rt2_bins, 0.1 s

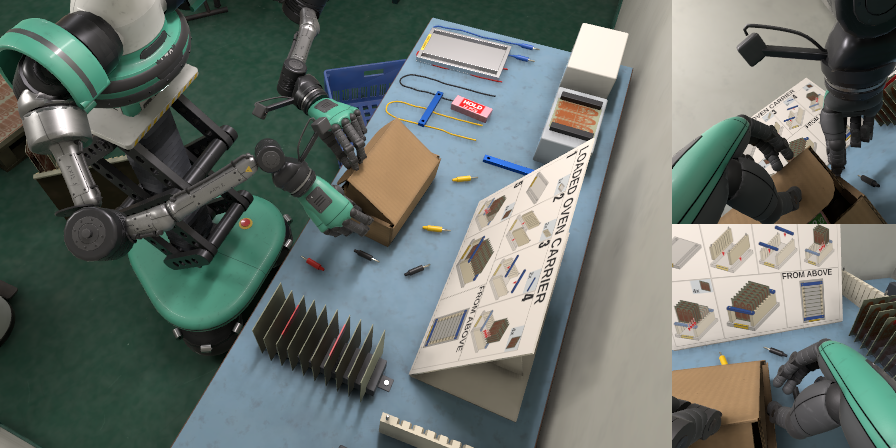R 614 -114 82, 31 47 -82, 83 -55 0, 16, tips 17 33 124, 24 65 125, 7 64 126, -10 40 66, -22 39 59. L 564 -40 139, 64 -31 -70, -63 31 -71, 27, tips 14 -24 124, 23 -70 125, 6 -63 120, -10 -41 61, -21 -40 55. Base. Camera 862 -693 961, -26 51 -82, 90 42 -3

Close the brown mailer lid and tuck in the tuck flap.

0 128 128 128 128 128 128 172 128 128 128 128 128 128 128 128 128 128 128 128 128 128 128 128 127 128 128 128 128 168 128 129 128 128 128 128 128 128 129 128 128 129 128 128 128 128 128 128
